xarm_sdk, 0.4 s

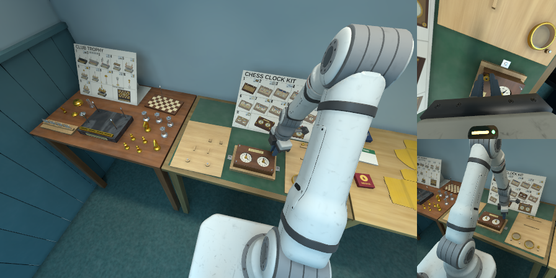R 519 -33 65, 0 -1 -100, -93 -36 0, 14. Base. Camera -4 166 764, 60 13 -79, 21 -98 0
arm.set_servo_cartesian([518.6, -33.2, 64.9, 179.7, -0.3, -68.7])
arm.set_gripper_position(105)
base.move(0.0, 0.0, 0.0)

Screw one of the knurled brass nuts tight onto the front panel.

arm.set_servo_cartesian([518.9, -33.2, 61.6, 179.8, -0.4, -120.8])
arm.set_gripper_position(51)
